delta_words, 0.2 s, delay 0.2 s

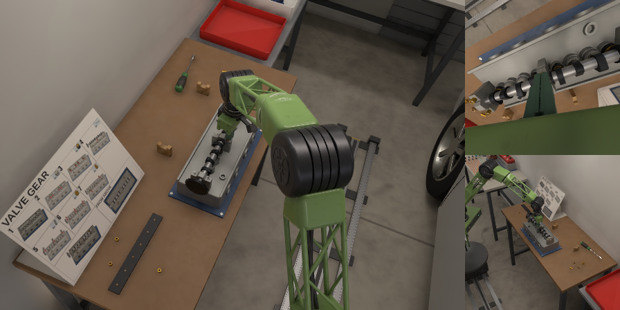R 101 1056 828, 0 100 0, -50 0 -86, 0. Base. Camera 1205, 9 81 58, 99 -11 0

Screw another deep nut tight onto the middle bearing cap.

R up 1 ccw 38 open 1 B500500500
